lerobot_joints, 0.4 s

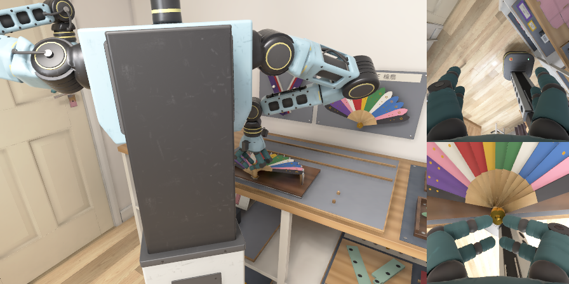R joints 7 76 -54 141 43 -75 -154, 234 -243 850, 0 0 -100, -77 -64 0, 12, tips 19 -14 109, 19 14 109, -19 9 109, -19 -11 109. L joints 147 76 -126 123 -69 100 -45, 362 307 1166, 0 0 -100, 0 -100 0, 112, tips 19 66 131, 19 -66 131, -19 -66 131, -19 66 131. Torso joints 769. Base. Camera -574 8 1322, 91 -13 -40, -16 -99 -5
{"right_j1.pos": 6.6, "right_j2.pos": 76.0, "right_j3.pos": -54.5, "right_j4.pos": 141.0, "right_j5.pos": 42.5, "right_j6.pos": -74.7, "right_j7.pos": -154.1, "right_grip.pos": 11, "right_thumb_x.pos": 18.6, "right_thumb_y.pos": -14.2, "right_thumb_z.pos": 109.0, "right_index_x.pos": 18.6, "right_index_y.pos": 14.0, "right_index_z.pos": 109.0, "right_middle_x.pos": -18.6, "right_middle_y.pos": 9.4, "right_middle_z.pos": 109.1, "right_ring_x.pos": -18.6, "right_ring_y.pos": -11.3, "right_ring_z.pos": 108.7, "left_j1.pos": 147.0, "left_j2.pos": 76.4, "left_j3.pos": -125.6, "left_j4.pos": 123.2, "left_j5.pos": -68.8, "left_j6.pos": 100.5, "left_j7.pos": -45.3, "left_grip.pos": 100, "left_thumb_x.pos": 18.6, "left_thumb_y.pos": 66.1, "left_thumb_z.pos": 131.0, "left_index_x.pos": 18.6, "left_index_y.pos": -66.1, "left_index_z.pos": 131.0, "left_middle_x.pos": -18.6, "left_middle_y.pos": -66.1, "left_middle_z.pos": 131.0, "left_ring_x.pos": -18.6, "left_ring_y.pos": 66.1, "left_ring_z.pos": 131.0, "t1.pos": 769.5, "forward.pos": 0.0, "left.pos": 0.0, "turn_left.pos": 0.0}

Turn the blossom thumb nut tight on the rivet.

{"right_j1.pos": 5.6, "right_j2.pos": 74.0, "right_j3.pos": -52.6, "right_j4.pos": 140.0, "right_j5.pos": 42.8, "right_j6.pos": -76.2, "right_j7.pos": -137.7, "right_grip.pos": 11, "right_thumb_x.pos": 18.6, "right_thumb_y.pos": -14.3, "right_thumb_z.pos": 108.9, "right_index_x.pos": 18.6, "right_index_y.pos": 12.8, "right_index_z.pos": 108.6, "right_middle_x.pos": -18.6, "right_middle_y.pos": 4.5, "right_middle_z.pos": 109.1, "right_ring_x.pos": -18.6, "right_ring_y.pos": -5.2, "right_ring_z.pos": 109.1, "left_j1.pos": 147.0, "left_j2.pos": 76.4, "left_j3.pos": -125.6, "left_j4.pos": 123.1, "left_j5.pos": -68.8, "left_j6.pos": 100.5, "left_j7.pos": -45.3, "left_grip.pos": 100, "left_thumb_x.pos": 18.6, "left_thumb_y.pos": 66.1, "left_thumb_z.pos": 131.0, "left_index_x.pos": 18.6, "left_index_y.pos": -66.1, "left_index_z.pos": 131.0, "left_middle_x.pos": -18.6, "left_middle_y.pos": -66.1, "left_middle_z.pos": 131.0, "left_ring_x.pos": -18.6, "left_ring_y.pos": 66.1, "left_ring_z.pos": 131.0, "t1.pos": 769.4, "forward.pos": 0.0, "left.pos": 0.1, "turn_left.pos": 0.0}
